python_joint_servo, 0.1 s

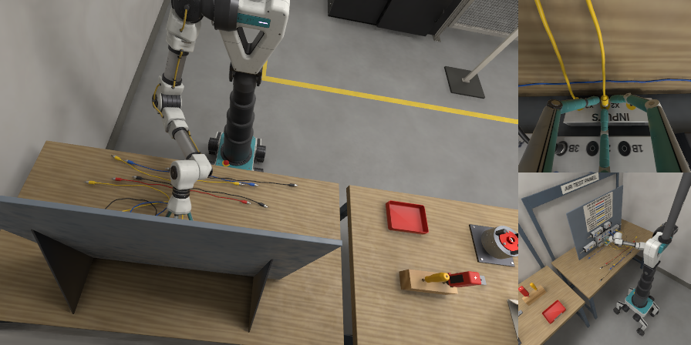R joints 19 17 -35 94 -4 -65 -18, 698 -163 855, 70 -3 -71, 39 85 35, 22, tips 0 -18 200, 18 9 199, -12 7 198. Torso joints 457. Base. Camera 911 23 1964, -45 7 -89, -10 99 13
arm.servo_j([0.331, 0.297, -0.614, 1.643, -0.067, -1.126, -0.321])
arm.gripper.move(0.022)
arm.move_thumb(0.000, -0.018, 0.200)
arm.move_index(0.018, 0.009, 0.199)
arm.move_middle(-0.012, 0.007, 0.198)
torso.move(0.457)
base.move(0.000, 0.000, 0.000)

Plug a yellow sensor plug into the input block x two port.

arm.servo_j([0.333, 0.296, -0.613, 1.641, -0.066, -1.125, -0.321])
arm.gripper.move(0.031)
arm.move_thumb(0.000, -0.020, 0.200)
arm.move_index(0.016, 0.009, 0.199)
arm.move_middle(-0.025, 0.015, 0.200)
